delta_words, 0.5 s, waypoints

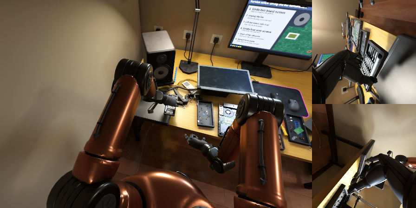R 209 777 337, 18 58 79, -97 0 23, 61, tips 12 -11 103, 13 89 104, 5 36 62, -8 34 55. L 91 746 533, 12 86 49, -97 0 23, 40, tips 14 -4 105, 13 -75 105, 5 -38 53, -9 -36 47. Camera 836, 0 81 58, 100 0 0

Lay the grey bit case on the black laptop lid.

R right 0 open 1t500500500i500500500m500500500r500500500 L left 108 down 8 away 34 cw 1 close 15t501463493i503537492m500500500r500500500
